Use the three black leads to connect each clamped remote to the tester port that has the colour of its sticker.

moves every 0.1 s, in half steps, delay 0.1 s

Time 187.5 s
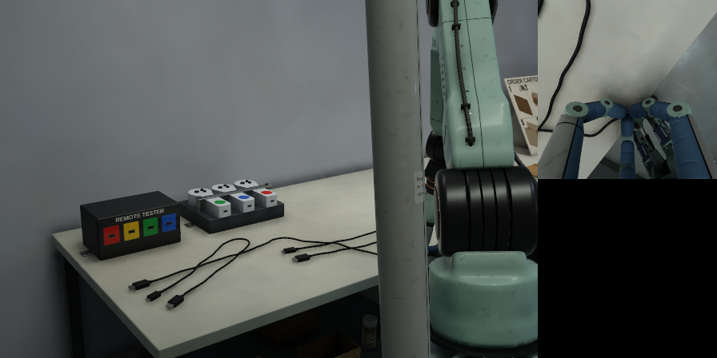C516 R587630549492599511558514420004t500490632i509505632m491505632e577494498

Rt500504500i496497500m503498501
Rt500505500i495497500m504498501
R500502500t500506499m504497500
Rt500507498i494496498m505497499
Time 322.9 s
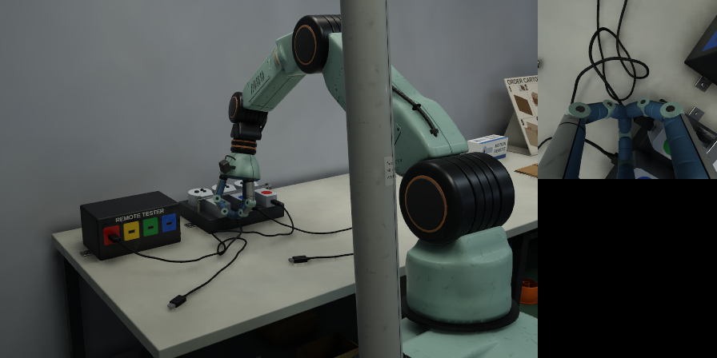C516 R482618568489596473438515577000t500493632i507500634m493500633e527516520

R492498507504502506500
R494500508
hold
Rt500523477
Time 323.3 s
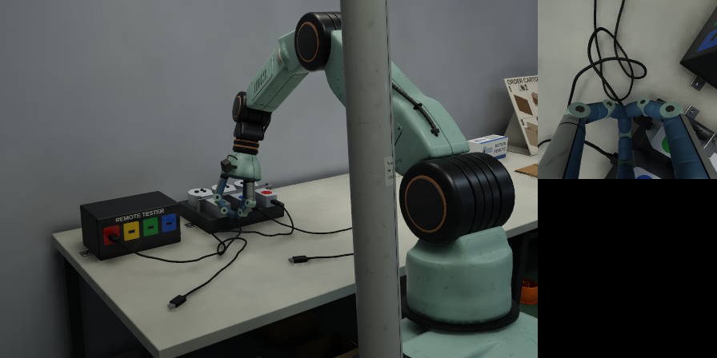C516 R482618569486596474438512577000t500493632i507500634m493500633e528515520

hold
hold
R494498508503504499500
R493498510504506500500
R492498512504506500500
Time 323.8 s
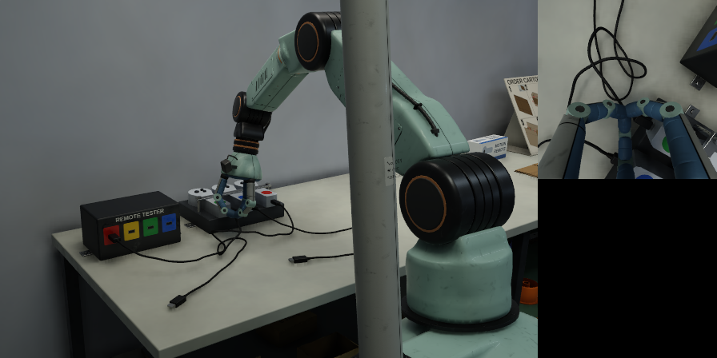C516 R481618569486596475439512578000t500493633i507500634m493500633e528514520

R492498512504506500500
R492498512
R492498512
hold
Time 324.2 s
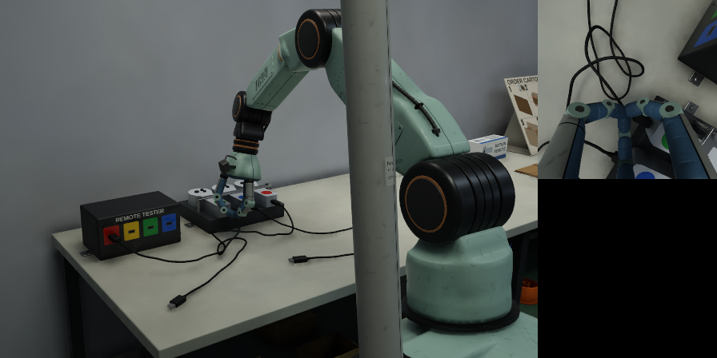C516 R481618569485596477441510580000t500492633i506500634m493499633e528513519

R492500512502500501500
R494500508
hold
Ri469486460m531486462
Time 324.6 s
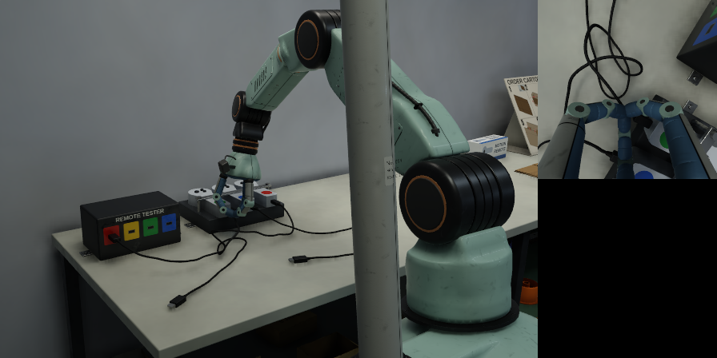C516 R481618570485596477441510580000t500492633i506500634m493499633e528514519

R496500503t500517484i476490472m524490474
R501498498503500499500t500502495i493499490m506500491
R502498496505500494500t500491500i508508498m492508499
R501500494506500492500t500489501i510509499m490509500
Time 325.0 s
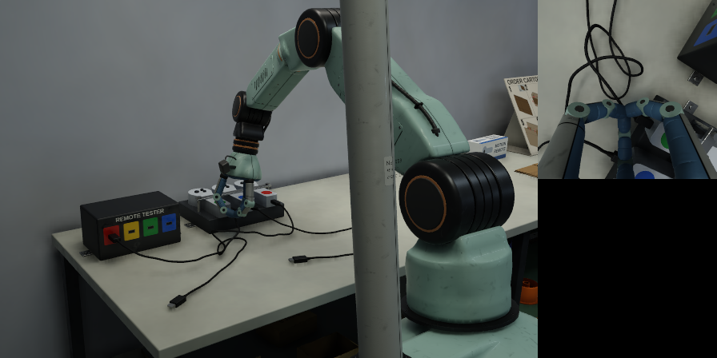C516 R481618569485596478441509580000t500492632i507500633m493499632e529513519

R501500494506500492500i510509502m491509502
R502498496507500490500i505504501
R501496498505500491500m499502500
R499498497503500495500t500500499
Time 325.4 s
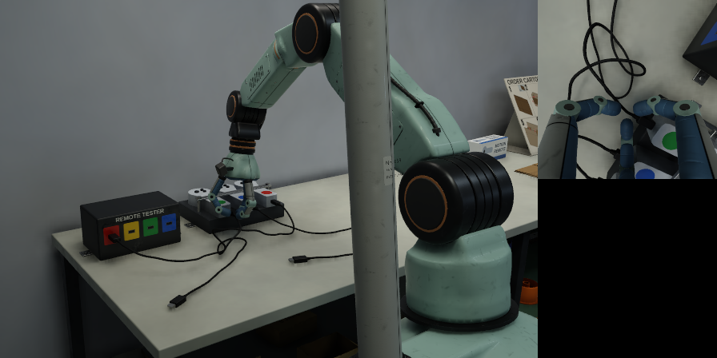C516 R482617568492598483442509581021t500481633i516509632m484509632e527511516

R500500500502500496500t500501499
R500500500t500501500
hold
hold
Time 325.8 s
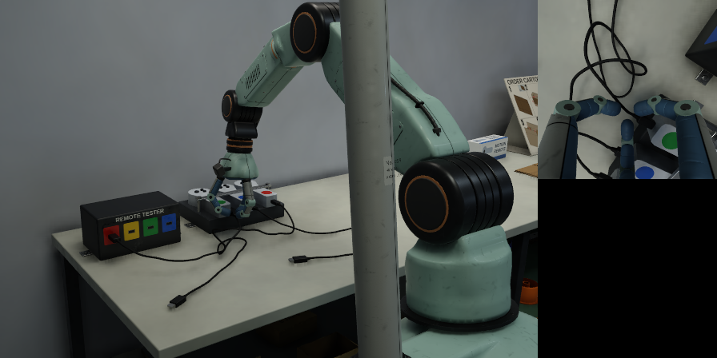C516 R482617568495599485442509581021t500482632i516509632m484509632e526511516

R504480497
R505458494
R505440478500494500500
R500432460500484500500
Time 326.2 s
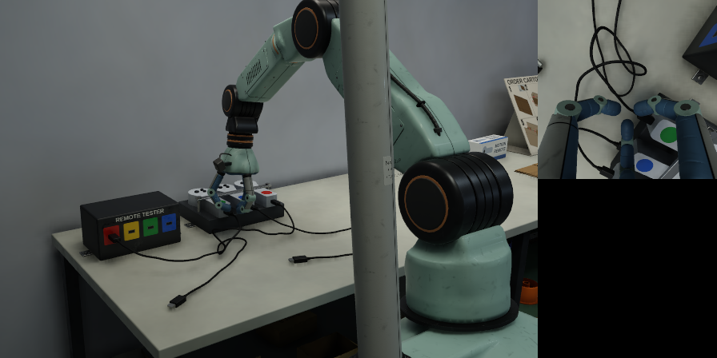C516 R482613568495599485442509581021t500482633i516509632m484509632e528508514

R494440441503466499500
R490456428504452497500
R485470423504448497500
R483480422504446497500
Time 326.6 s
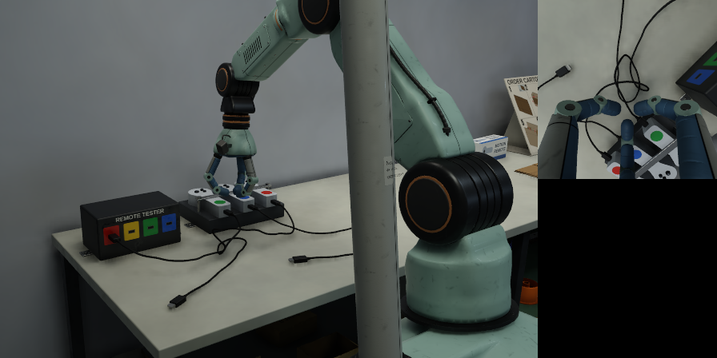C516 R481600556499599486425508566021t500482633i516509632m484509632e529497504

R483490431505448498500
R481494439504446500500
R482500446504446500500
R482504451504446500500
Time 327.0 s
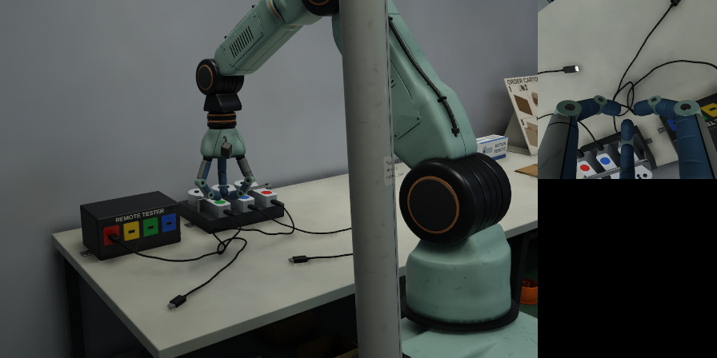C516 R478597540504599491405507530021t500482633i516509632m484509632e529490494

R483504453504448500500
R484508456503448499500
R483510458502448501500
R483512458504446502500
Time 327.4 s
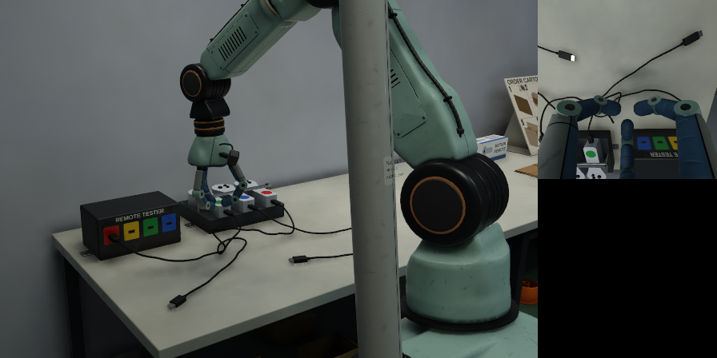C516 R474598530507600497401507490021t500482633i516509632m484509632e528488488

R481516457503446504500
R481520454503446504500
R480524452503446504500
R479530449501448503500
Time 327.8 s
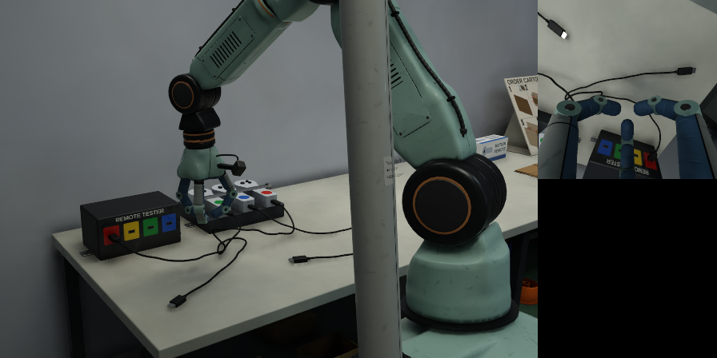C516 R470602520506600502413506450021t500482633i516509632m484509632e527487484

R476544436502448501500
R473558424502452501500
R475562425500462500500
R480558434499470502500
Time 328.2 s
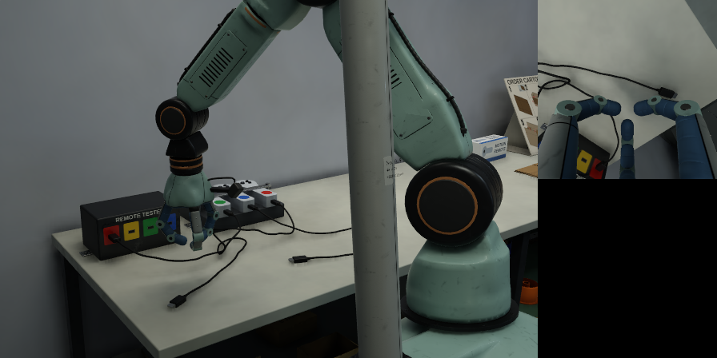C516 R465611506503600505439506421021t500482633i516509632m484509632e521488480

R487546451499482502500
R491534464500490500500
R496520482
R498506495
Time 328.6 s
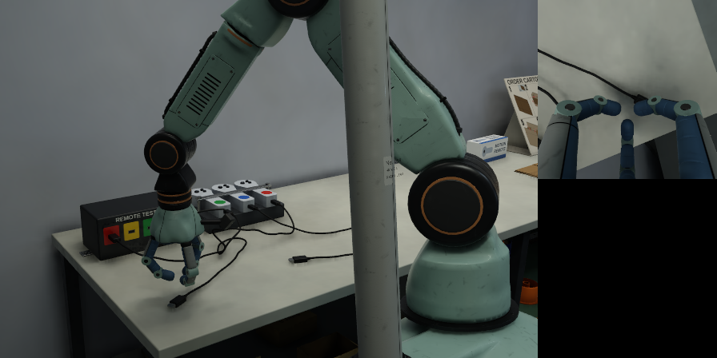C516 R461622495502600506452506412021t500482633i516509632m484509632e514492478

hold
hold
hold
R504502502
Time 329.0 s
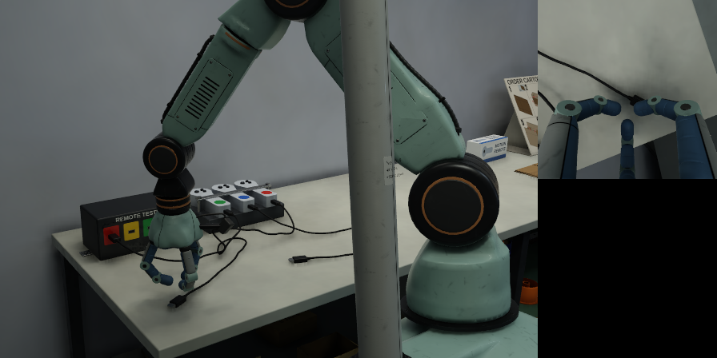C516 R461623494502600506453506412021t500482633i516509632m484509632e514493478

R505504503498500499500
R507506504
R507508504
R505510503500498500500
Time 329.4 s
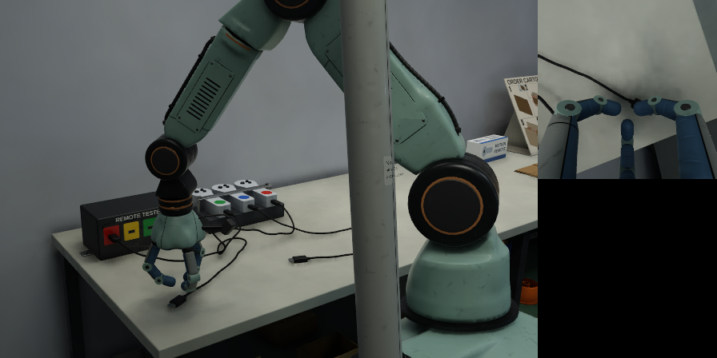C516 R462624494502600505453506412021t500482633i516509632m484509632e514493479

R506510501
R506510501
R505510503497500501500
R504512502
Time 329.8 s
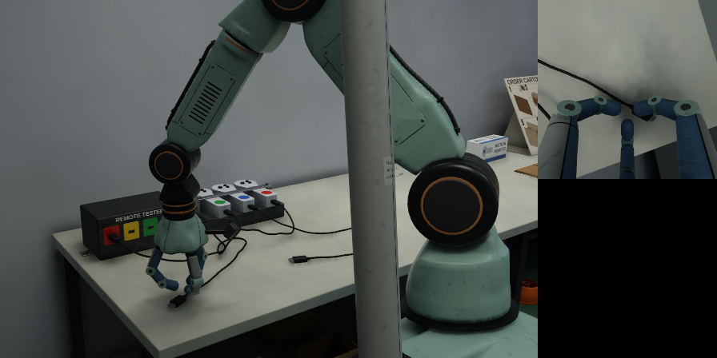C516 R464626495502600505454505412021t500482633i516509632m484509632e513493479

R502512501500500500500
R500510500
R500508500
R500506500
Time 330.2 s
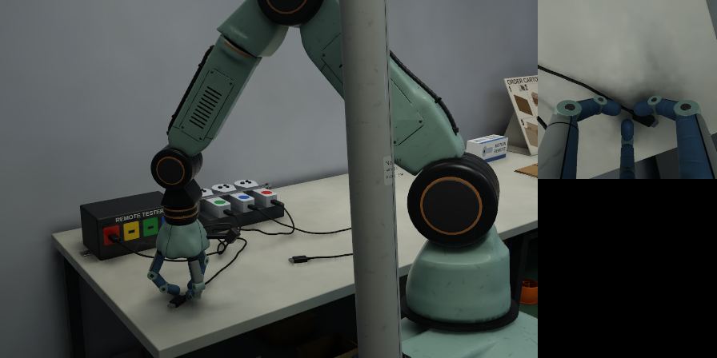C516 R464628495502600504454505412021t500482633i516509632m484509632e512495480

R500506500
R500504500
R500504500
hold
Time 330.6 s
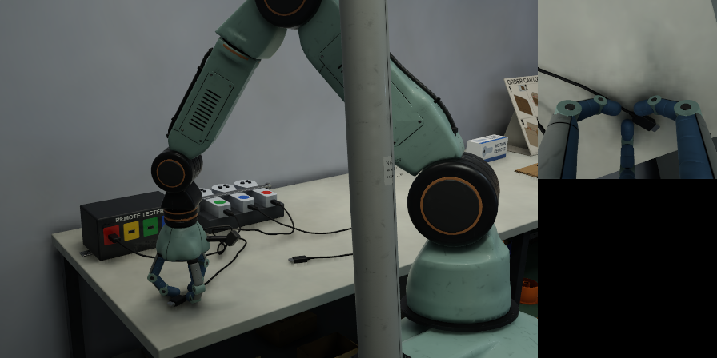C516 R464629495502600504454505412021t500482633i516509632m484509632e511495480

R500504500
R500504500
R500504500
R500500500t500499501
